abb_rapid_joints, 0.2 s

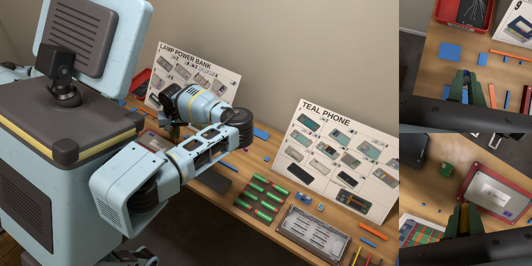R joints 108 19 -102 103 84 -77 -135, 424 -33 89, 0 1 -100, -65 76 1, 13. L joints 58 69 -55 130 46 -75 59, 433 318 86, 43 0 -90, 0 -100 0, 10. Torso joints 454. Base. Camera -218 -632 1075, 54 40 -75, 59 -81 -1
T_ROB_R: MoveAbsJ [107.5,18.7,-102.4,103.3,83.8,-77.1,-135.3], vmax, fine, tool0;
T_ROB_R: g_MoveTo 13.2;
T_ROB_L: MoveAbsJ [58.4,69.4,-55.0,130.1,46.0,-75.0,58.7], vmax, fine, tool0;
T_ROB_L: g_MoveTo 10.2;
Set_torso [453.8];
Set_base [0.0,0.0,0.0];

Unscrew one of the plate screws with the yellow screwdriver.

T_ROB_R: MoveAbsJ [107.4,18.9,-101.8,103.6,83.7,-77.6,-128.2], vmax, fine, tool0;
T_ROB_R: g_MoveTo 0.1;
T_ROB_L: g_MoveTo 0.2;
Set_base [0.0,0.1,0.0];
